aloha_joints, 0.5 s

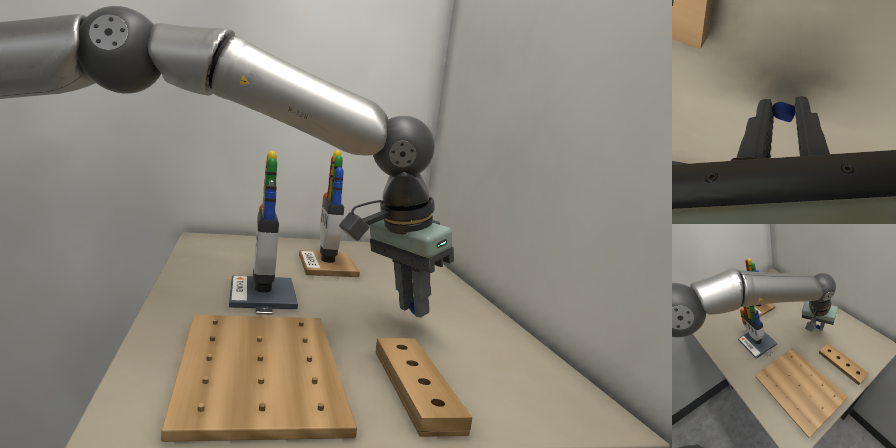R joints -1 71 -20 40 31 60 -46, 810 -37 39, 23 12 -97, -49 87 -1, 19. Torso joints 498. Base. Camera 577 -678 281, 17 96 -20, 98 -15 10
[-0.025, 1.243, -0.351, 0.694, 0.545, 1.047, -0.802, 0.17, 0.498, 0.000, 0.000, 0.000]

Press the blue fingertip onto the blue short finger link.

[-0.164, 0.978, -0.310, 1.232, 0.586, 0.829, -1.048, 0.00, 0.498, 0.000, 0.000, 0.000]
